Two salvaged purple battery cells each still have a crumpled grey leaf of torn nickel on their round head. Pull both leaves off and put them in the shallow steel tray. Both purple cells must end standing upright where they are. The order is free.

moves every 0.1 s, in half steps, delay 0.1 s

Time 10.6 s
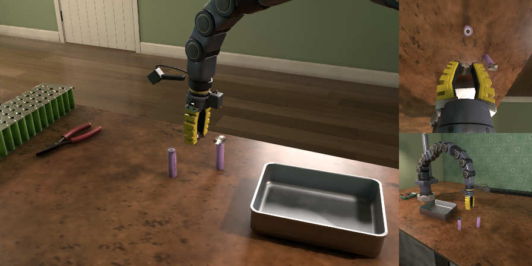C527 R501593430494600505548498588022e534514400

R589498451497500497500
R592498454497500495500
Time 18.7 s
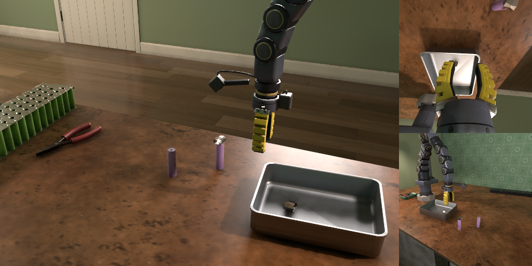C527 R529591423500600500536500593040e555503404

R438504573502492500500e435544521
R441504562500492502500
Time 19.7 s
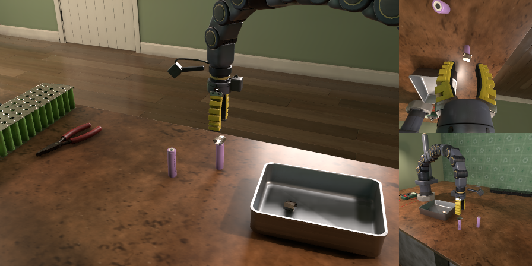C527 R511591445500600500530500595040e538520410

R502508501500506500500
R502520501500512500500
R502532501500516500500
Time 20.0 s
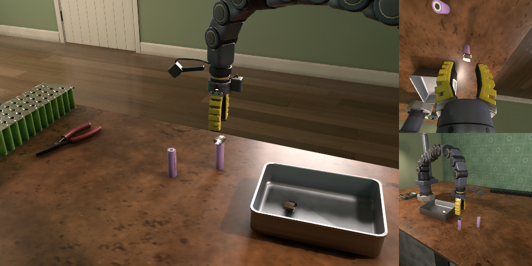C527 R512592445500600500532500595040e538520410

R505540503500518500500
R505538503500516500500
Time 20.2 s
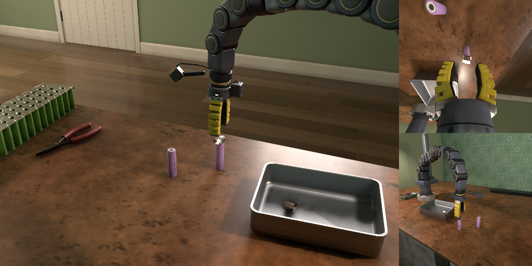C527 R512596445500600500539500592040e537524410

R502532500500514500500
R502522500500510500500
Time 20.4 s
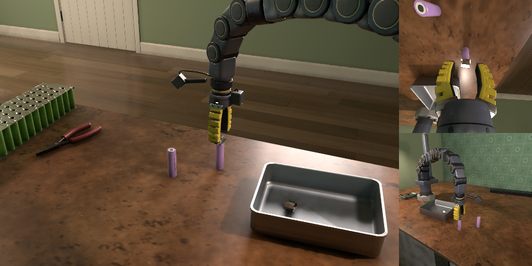C527 R512600446500600500543500590040e537526411

R500512500
R500506500
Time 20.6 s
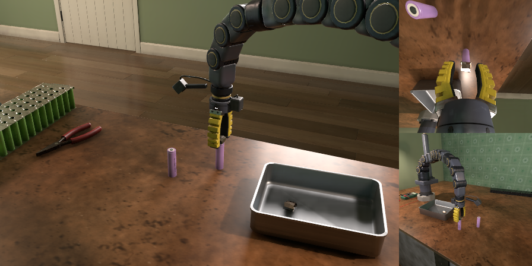C527 R513602445500600500547500588040e537528411

hold
hold
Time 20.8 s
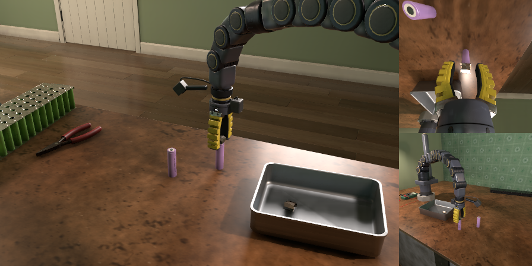C527 R513603445500600500547500588040e537528411

R498498500500500500475
hold
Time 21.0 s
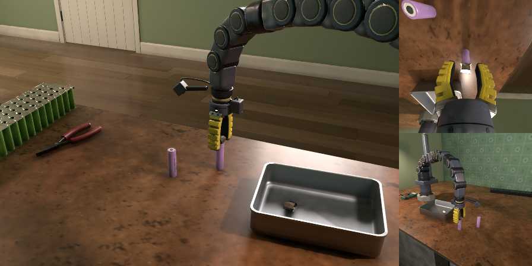C527 R513603445500600500547500588040e537528411

R500500500
hold
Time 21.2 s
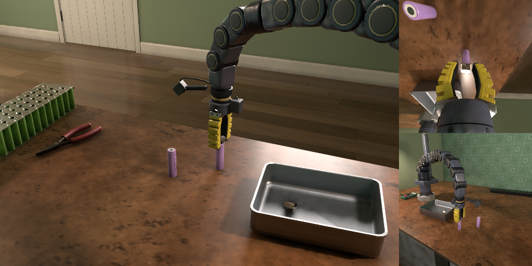C527 R512603445500600500547500588021e537528411

hold
R500498500
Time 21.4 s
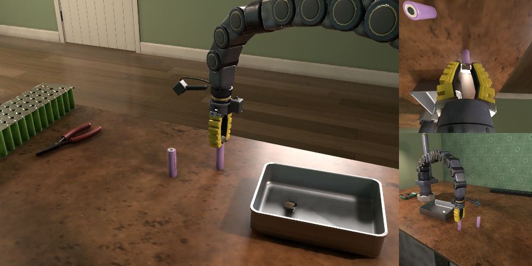C527 R512603445500600500547500588020e537528411

R500492500
R500482500
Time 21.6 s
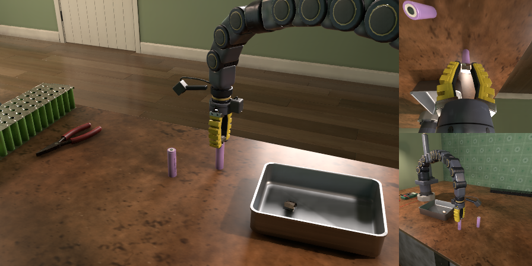C527 R512603445500600500547500588020e537528410

R500474500
R500466500
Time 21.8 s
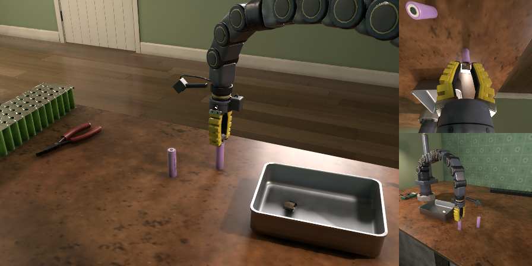C527 R512601445500600500547500588020e537527410

R502464500
R502470500
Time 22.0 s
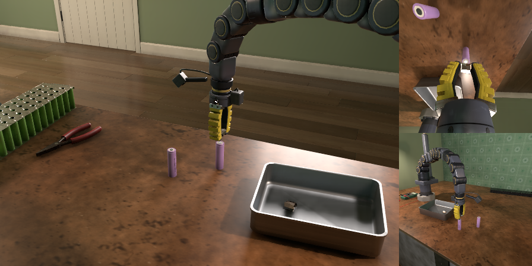C527 R512597445500600500547500588020e538524410

R500478500
hold
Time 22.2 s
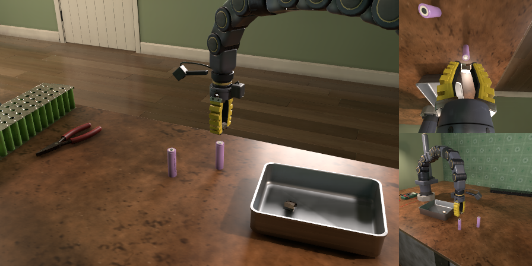C527 R513594445500600500547500588020e538522410

hold
R500500502
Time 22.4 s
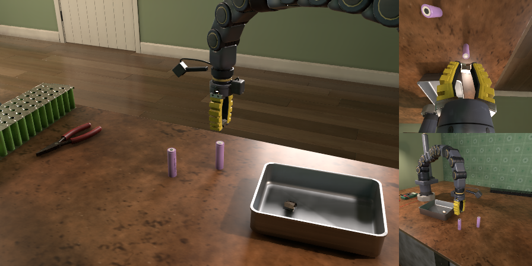C527 R513593445500600500547500588020e538521410

hold
R500500500
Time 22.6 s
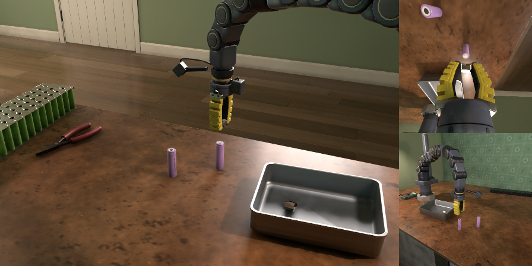C527 R513593446500600500547500588020e538521410

R508498490
R520498481
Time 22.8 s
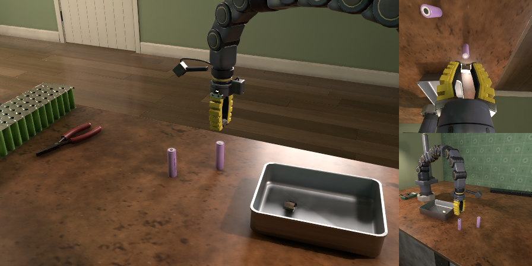C527 R513593445500600500547500588020e538521410

R536498464
R551500448
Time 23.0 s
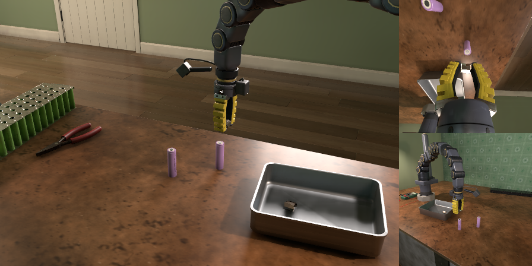C527 R516593443500600500547500588020e540518409

R559498438
R564498434
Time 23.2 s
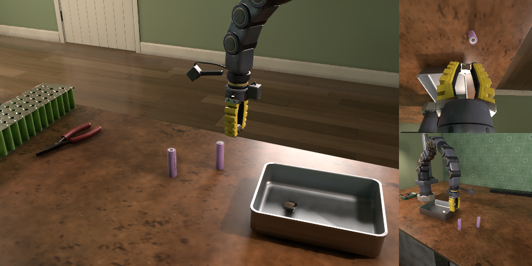C527 R521592436500600500547500588020e545512408

R567498431500502498500
R572498426
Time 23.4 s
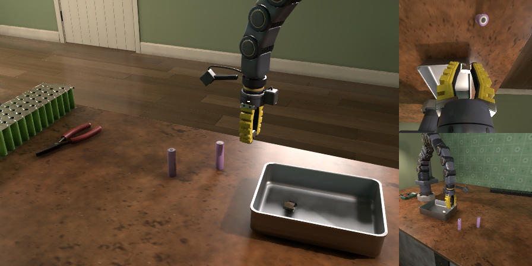C527 R528592429499600500547500588020e551506407

R574500426500500498500
R574504426
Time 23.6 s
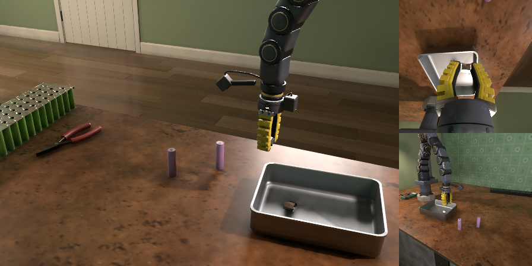C527 R538592418500600500547500588020e559500403

R571520429
R564544434
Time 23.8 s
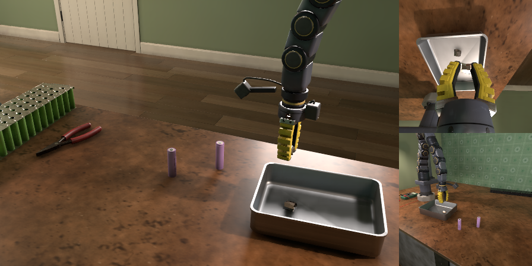C527 R543592412499600501547500588020e561498401

R549562450
R527574475
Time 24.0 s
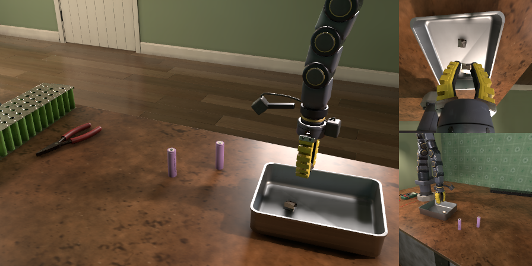C527 R550598405500600500547500588020e562500399

R512576489
R503566497
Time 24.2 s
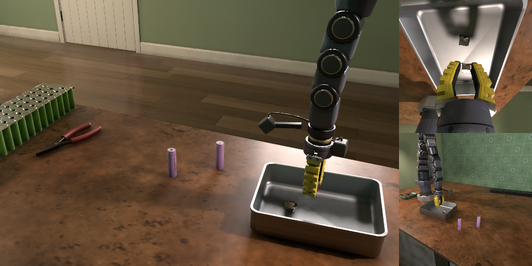C527 R552607403500600499547501588020e560506399

R500550500
R498534500
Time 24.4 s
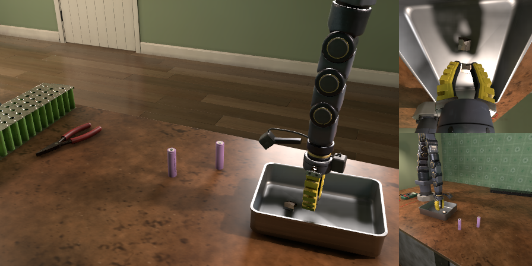C527 R553613403500600499547501588020e557512401

R500518500502500500520
R502508500
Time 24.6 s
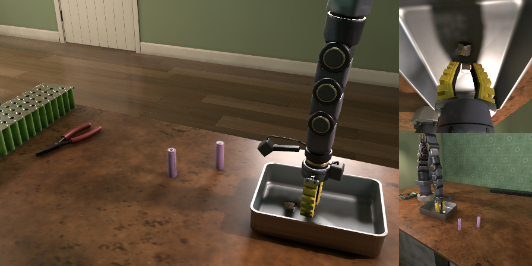C527 R552616403500600500547500588020e555516401

hold
hold
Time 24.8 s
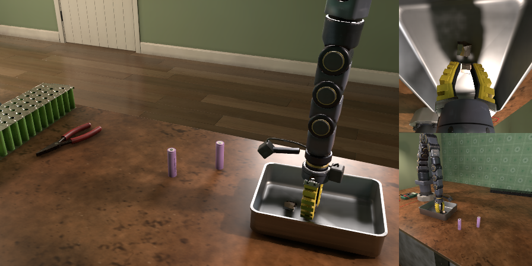C527 R552617403500600500547500588020e554517401

hold
hold
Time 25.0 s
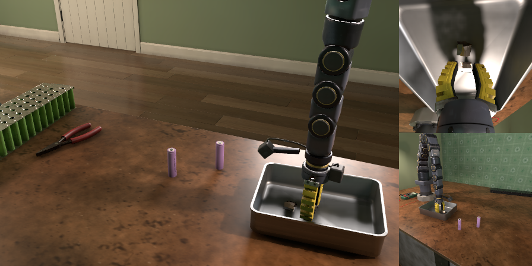C527 R552617403500600500547500588038e554517401

hold
hold
hold
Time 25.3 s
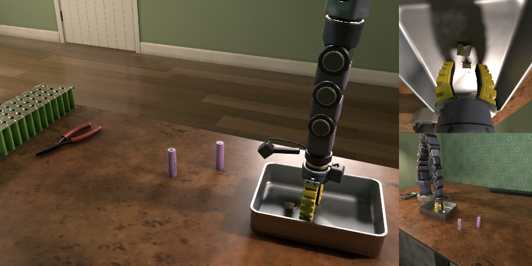C527 R552617403500600500547500588040e554517401

hold
R500488500
R500470500
R500444500
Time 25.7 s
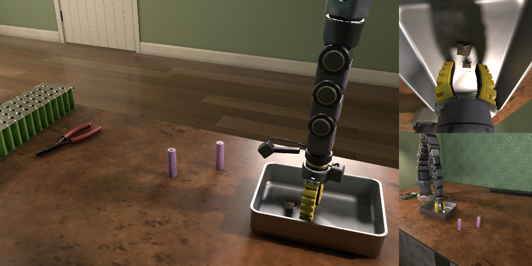C527 R552615403500600500547500588040e555514400

R500422500
R498410500
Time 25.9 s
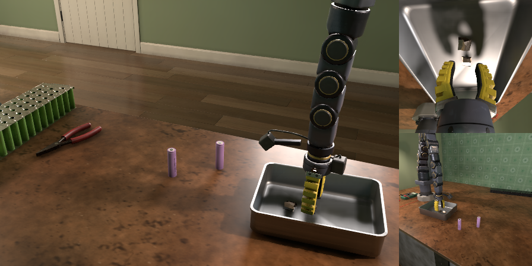C527 R553610403500600500547500588040e557511400

R500410500
R500422500
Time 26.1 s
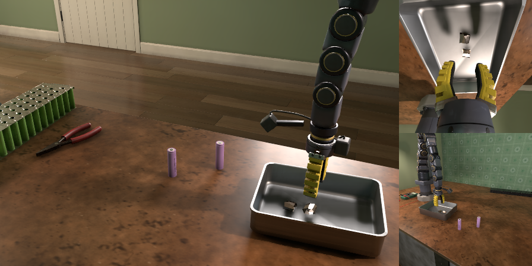C527 R553598403500600501547500588040e564498396

R500438500e540452488
R500458500e530470495
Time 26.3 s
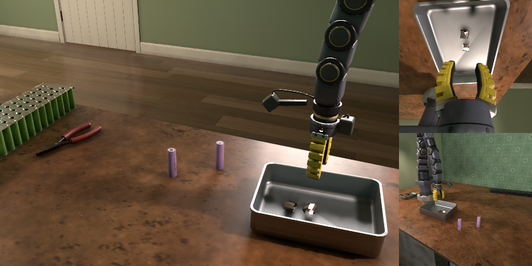C527 R553590403500600500547500588040e568492394

R498476500e516482496
R500488500e506492499
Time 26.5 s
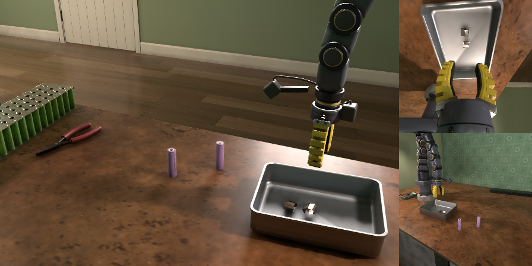C527 R552587403500600501547500588040e569491394

Re502498500
hold
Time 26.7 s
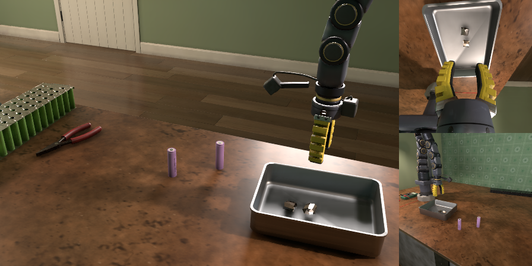C527 R553585403500600500547500588040e570490393

hold
hold
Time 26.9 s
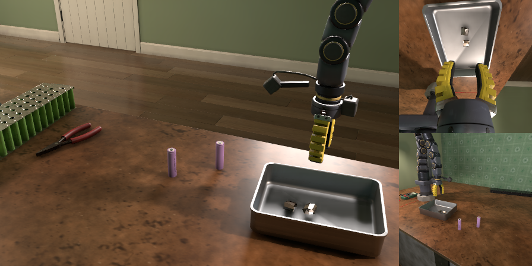C527 R553585403500600500547500588040e570490393

hold
hold
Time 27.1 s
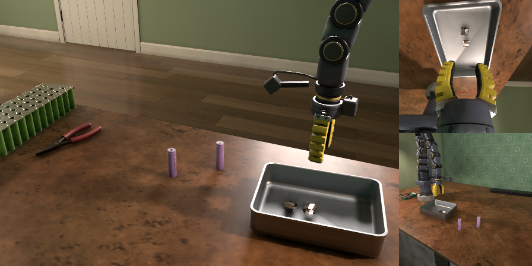C527 R553585403500600500547500588040e570490393

hold
hold
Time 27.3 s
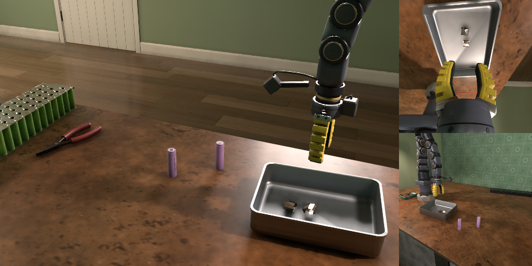C527 R553585403500600500547500588040e570490393

hold
hold
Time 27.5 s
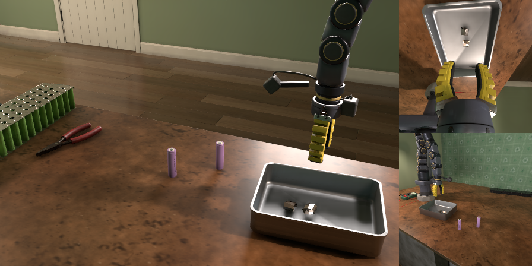C527 R552585403500600500547500588040e570490393

done
